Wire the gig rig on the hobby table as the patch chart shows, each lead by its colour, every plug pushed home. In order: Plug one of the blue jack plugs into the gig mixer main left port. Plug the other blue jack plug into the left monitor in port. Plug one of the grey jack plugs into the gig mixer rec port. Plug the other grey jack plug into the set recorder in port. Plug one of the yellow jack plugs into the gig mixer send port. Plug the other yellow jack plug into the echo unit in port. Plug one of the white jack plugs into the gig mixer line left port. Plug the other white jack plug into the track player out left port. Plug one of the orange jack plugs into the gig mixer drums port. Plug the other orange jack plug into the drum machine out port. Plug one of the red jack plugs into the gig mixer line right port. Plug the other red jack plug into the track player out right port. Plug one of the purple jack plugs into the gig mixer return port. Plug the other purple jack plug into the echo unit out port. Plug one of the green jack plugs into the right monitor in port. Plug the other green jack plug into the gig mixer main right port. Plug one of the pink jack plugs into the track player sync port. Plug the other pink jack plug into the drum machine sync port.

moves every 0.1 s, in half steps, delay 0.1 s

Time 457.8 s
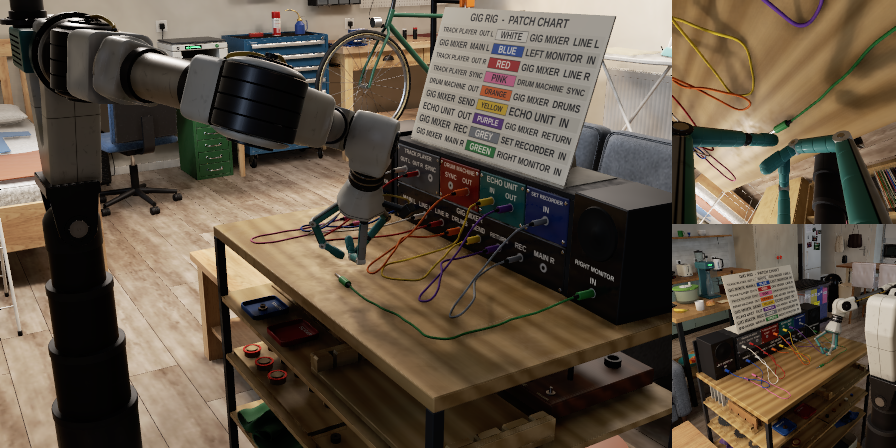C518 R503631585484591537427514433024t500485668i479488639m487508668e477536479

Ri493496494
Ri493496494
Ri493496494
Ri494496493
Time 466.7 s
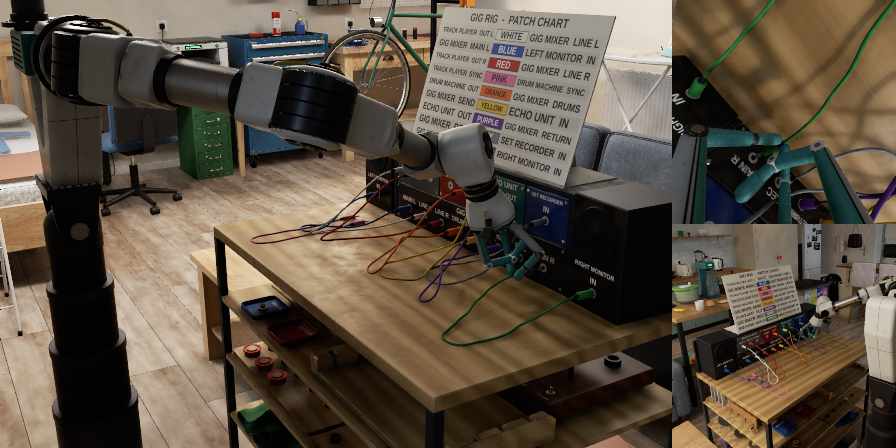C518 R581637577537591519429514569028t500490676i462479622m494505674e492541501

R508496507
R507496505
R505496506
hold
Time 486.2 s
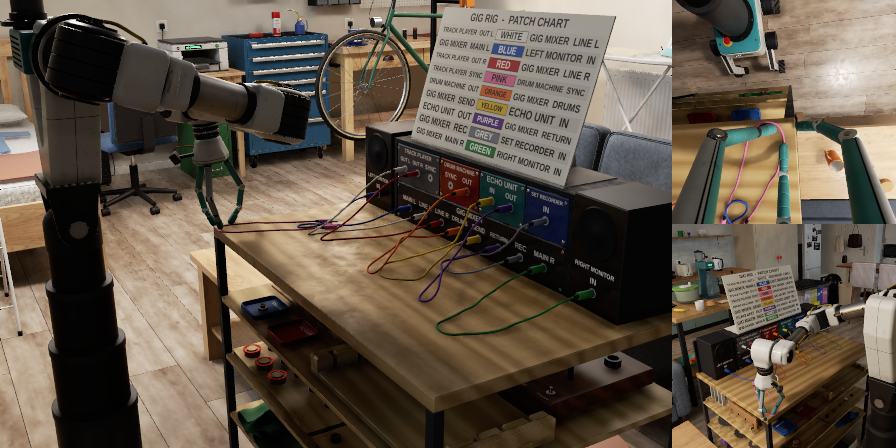C518 R431639682510599499511500599029t500480699i520512700m483509699e474563606

Ri491495497
R498498501i490493496
R500492500i488491496
R500476500i488490496
R499456498i489490497
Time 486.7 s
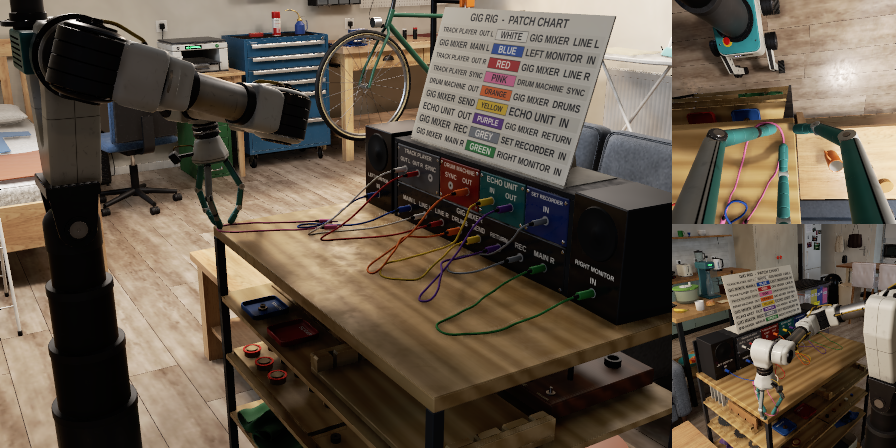C518 R431638682510599498511501599022t500480699i511505697m483510699e474563607

R499442498i501500501
R497442499i508506503
R497454499i508507503
Ri506505502
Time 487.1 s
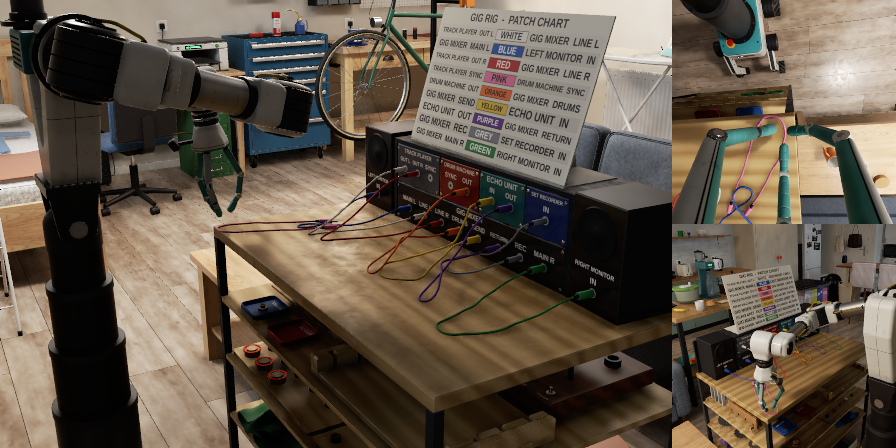C518 R431629682510599499511500599025t500480699i514508699m483510699e475559607

hold
hold
hold
hold
R498494501t500483487i515509485m485508485
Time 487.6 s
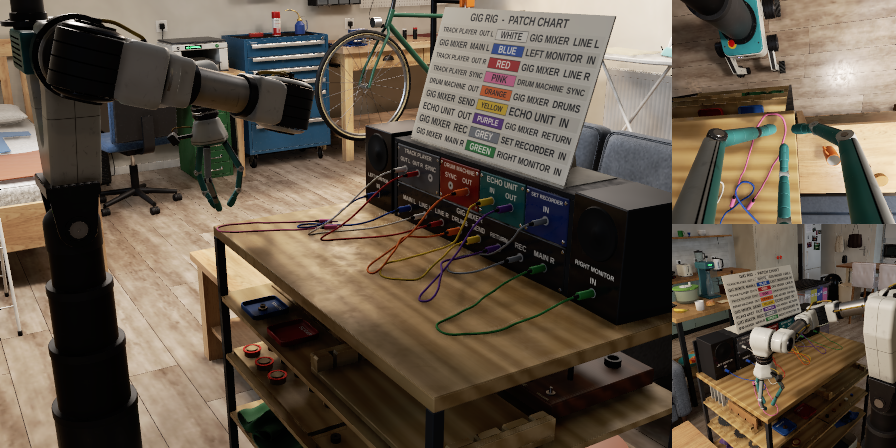C518 R431628682510599498511500599028t500479699i517510699m482510699e475558607

R498492501t500489470i510506470m490506470
R498486501t500494471i507504471m494504471
R500480500t500506483i497498484m504498484
R512468501499496498500t500510496i492495496m508495496
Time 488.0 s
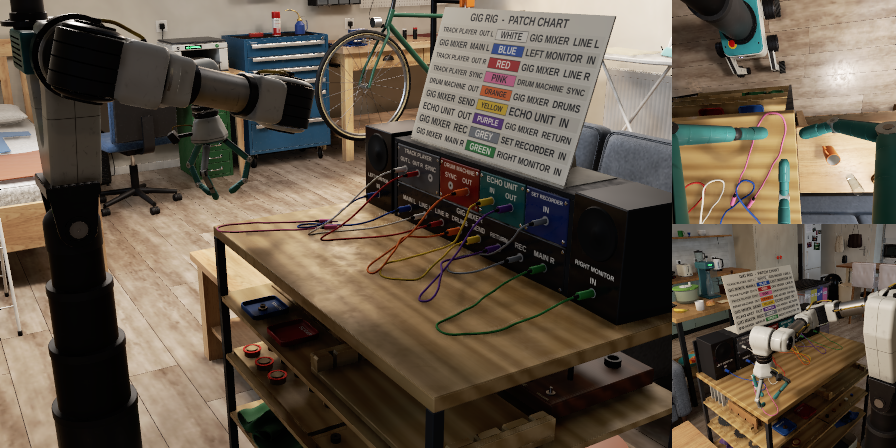C518 R431626682510599498511500599044t500471668i525514668m476514668e475558607

R530456502498492496500t500511499i491495499m509494499
R558442504496486493500t500504499i498499499m502499499e525430496
R581432506495480489500t500505498i493496497m507496497e532402493
R603434508494476488500t500502500i498499500m502499500e533406485
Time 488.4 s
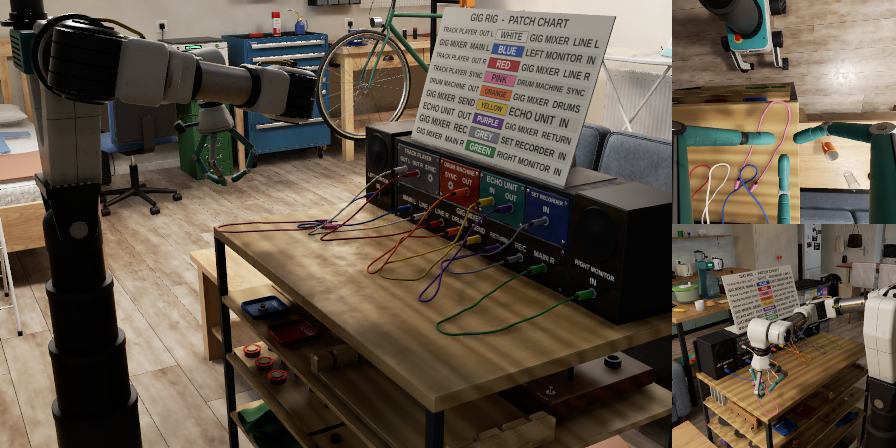C518 R441617683515599498503502600022t500482666i515509666m485509666e479549607

R616448508493474486500t500504501i496498501m503498501e528430481
R625468508493472486500t500501500i498499500m502499500e526456476
R630490508493472486500t500508495i490494494m510494494e523472475
R628516509493472486500t500501499i498499499m502499499e518490477
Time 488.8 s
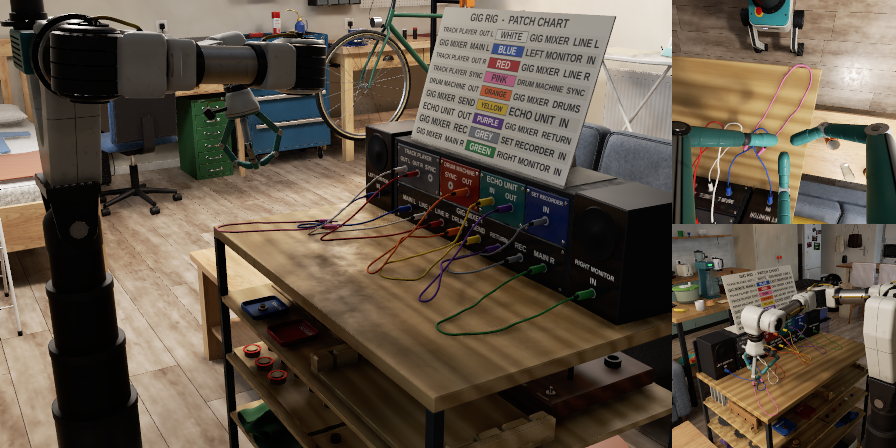C518 R460612684521598496489506599013t500486665i511506665m489506665e483539603

R619540509493472486500t500505498i495497498m505497498e514502479
R609562507494474488500t500497504i504503504m495503504
R598576506495474487500i503502503
R576568504496478488500
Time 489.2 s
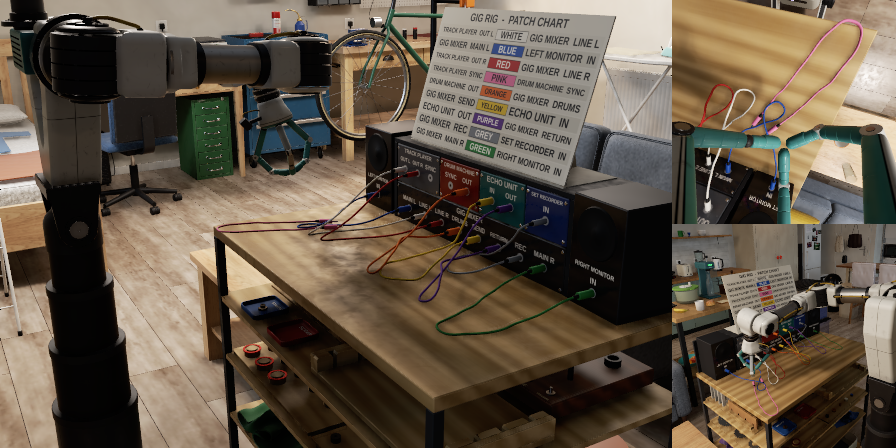C518 R481622685529596496474512596015t500486668i511507667m488507667e485541600

R553554502497484490500
R530530501
R513514503
hold
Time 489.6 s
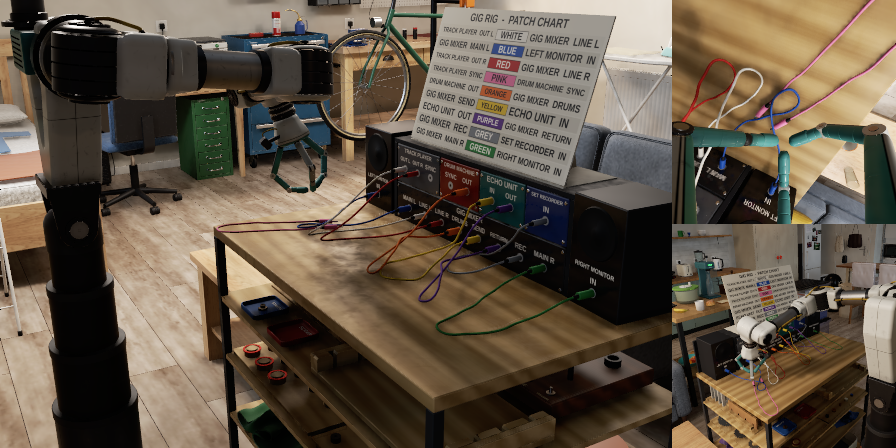C518 R487627686532595497469513594016t500486668i512507668m487507667e485544600

R498500501
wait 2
Ri494496503
Ri488493493
Ri488493492
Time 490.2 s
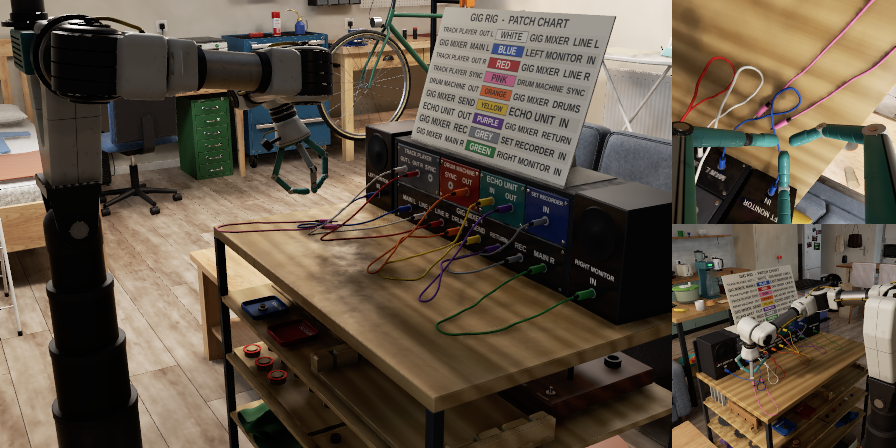C518 R487628686533595497469513594011t500486668i506504668m487507667e485544600

Ri488493491
Ri489494490
Ri490494490
Ri490494490
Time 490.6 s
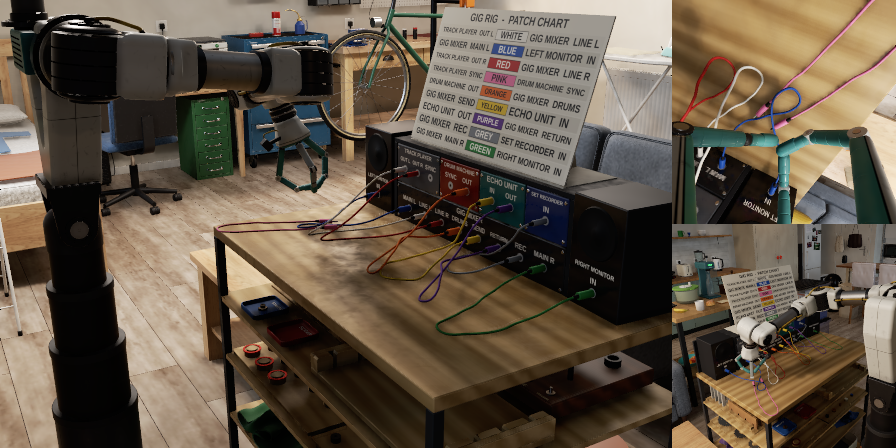C518 R487628686533595497469513594012t500486668i493496656m487507667e485544600

Ri491495489
Ri491495489
Ri492495490
Ri493496492
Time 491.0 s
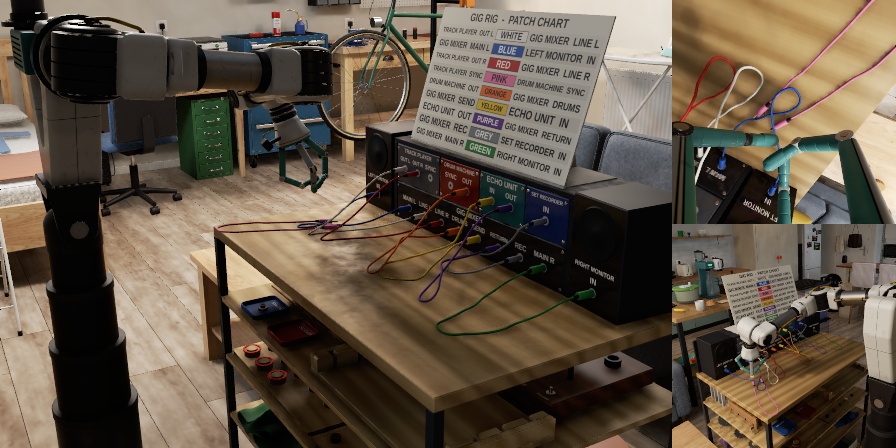C518 R487628686533595497469513594021t500486668i481489642m487507667e485544600

Ri493496493
Ri493496494
Ri493496494
R496508502i497498497
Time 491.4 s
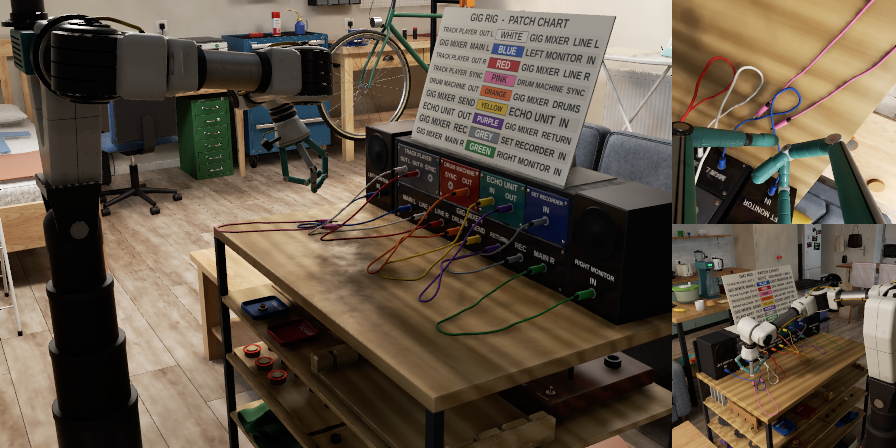C518 R487627686533595497469513594028t500486668i472484633m487507667e485544600

R497524504500502500500i497498497
R497546508500504500500i497498497
R497566511500506500500
R495574512500506500500i497498497e476540519
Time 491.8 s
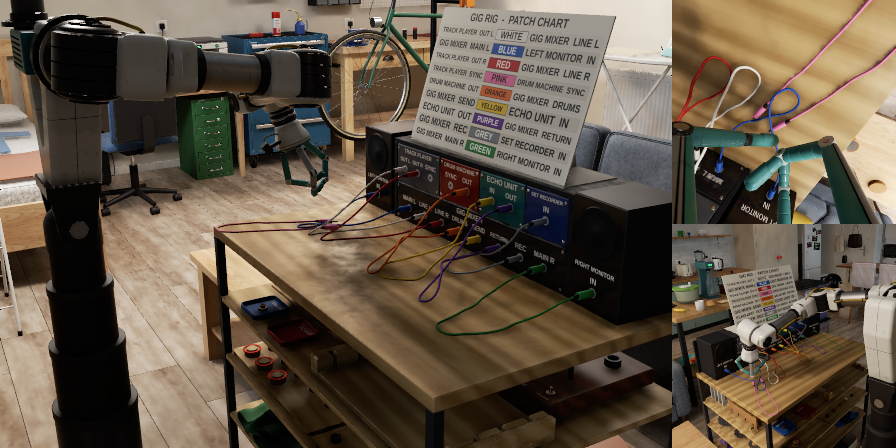C518 R487634687532595497471513595032t500486668i467481628m487507667e484548601

R497566508i497498497e480534514
R499550503i497499497e487526509
R500538500502502499500i497499497e492518506
R499526498i498499497e496516500
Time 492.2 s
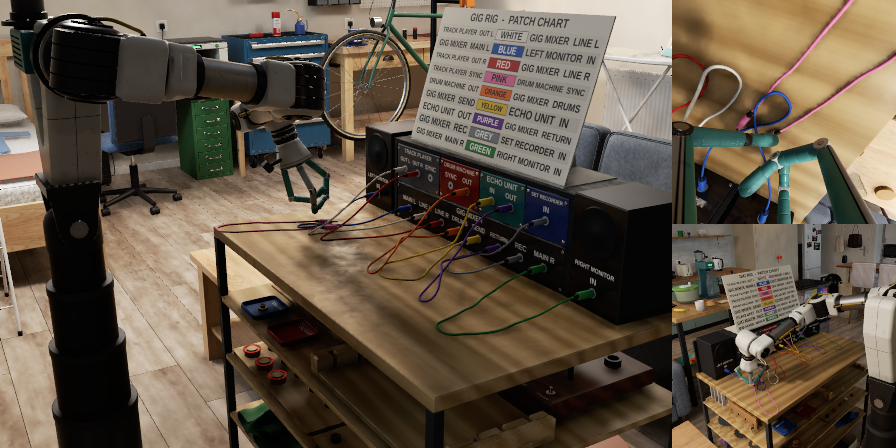C518 R487643687532595496473513595034t500486668i464479625m487507667e481552603

R498516496
R499510494
R500506491
R499504489
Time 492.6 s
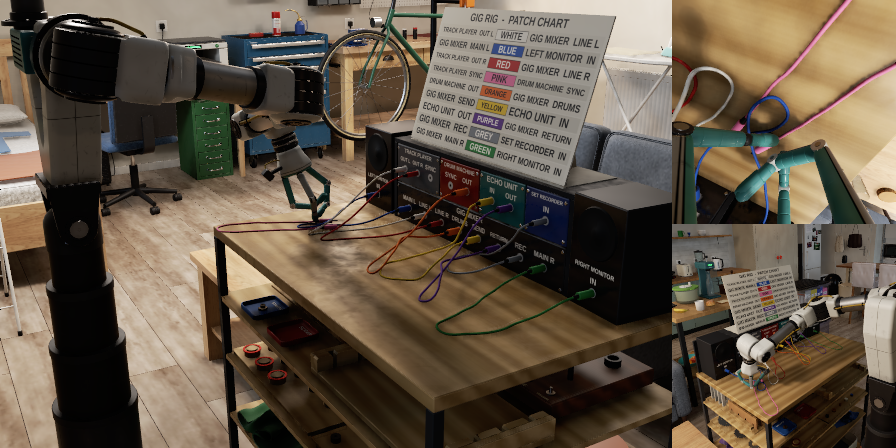C518 R487646687532595496473513596035t500486668i463478623m487507667e481554602

R497502490
R498500492
hold
R500498500
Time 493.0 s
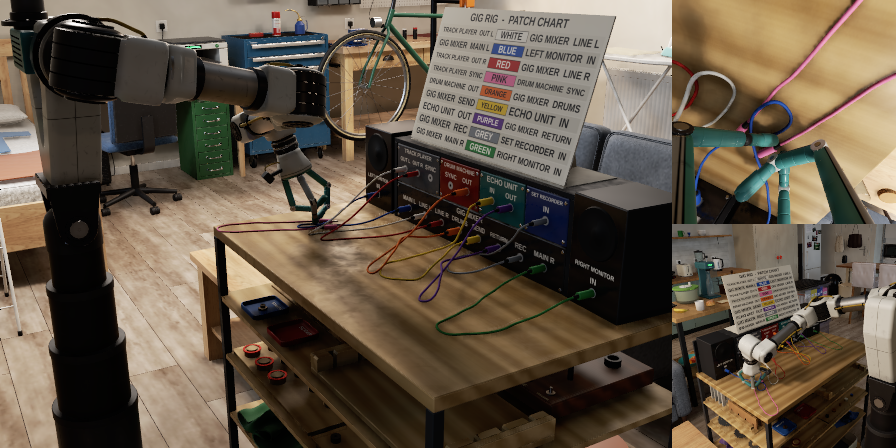C518 R487646685532595496473513596035t500486668i463478623m487507667e482554601

R501498502
hold
hold
hold
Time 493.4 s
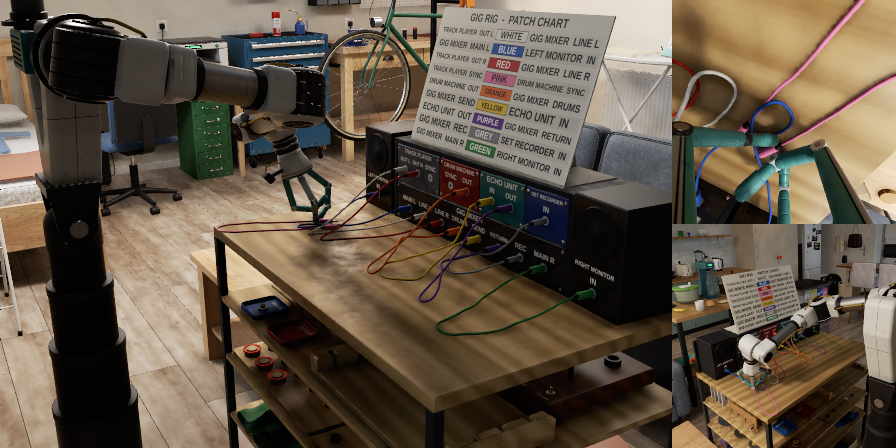C518 R488646685532595496473513596035t500486668i463478623m487507667e482554601

R498498501
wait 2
Rt500502502m503498502
hold
Rt500502502
Rt500502502m503499502
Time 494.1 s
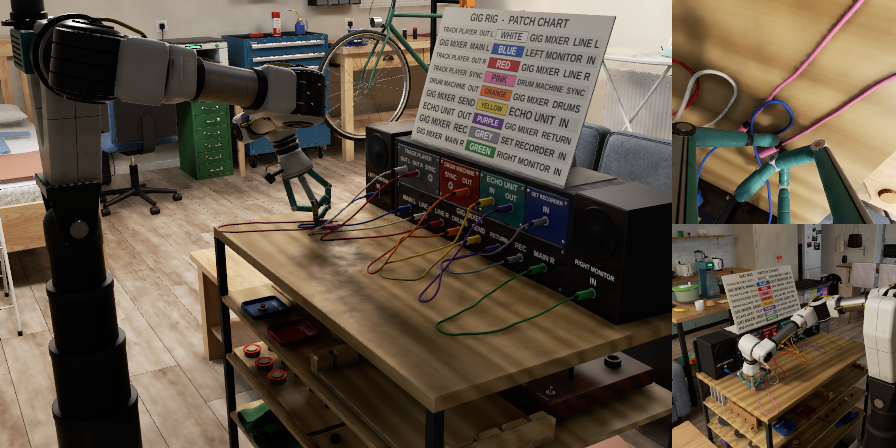C518 R488646685532595496473513596032t500487670i463478623m490505669e482554601

Rt500502502m503499502
Rt500502502m503498502
Rt500502502m504498500
Rt500502502m504497499
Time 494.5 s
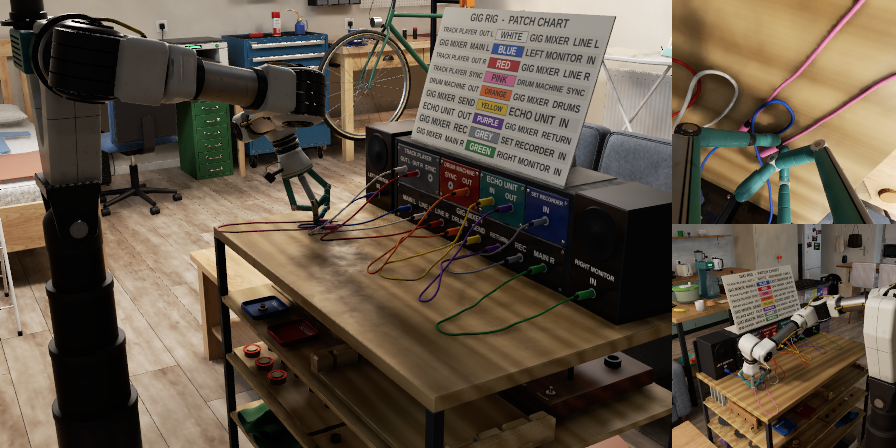C518 R488646685532595496473513596029t500489672i463478623m493504672e482554601

Rt500502502m505497498
Rt500502502m504497498
Rm503497498
Rt500502501
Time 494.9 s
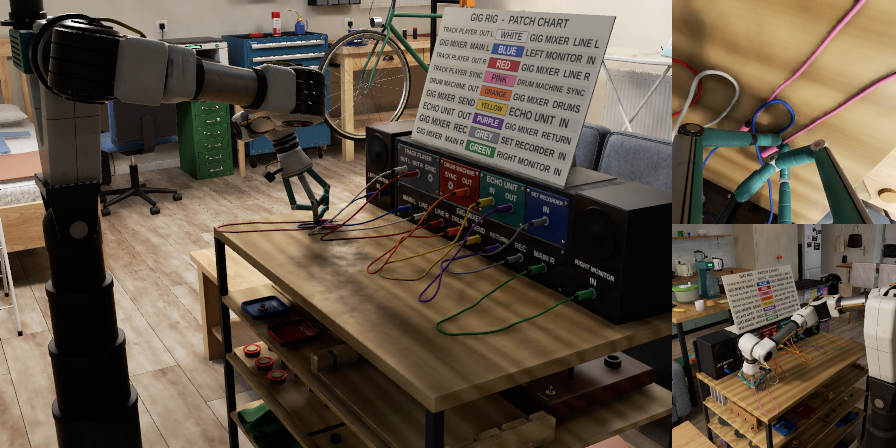C518 R487645685532595496473513596027t500489673i463478623m496504672e482553601

Rm501496498
hold
R499504503t500502500
R499500503
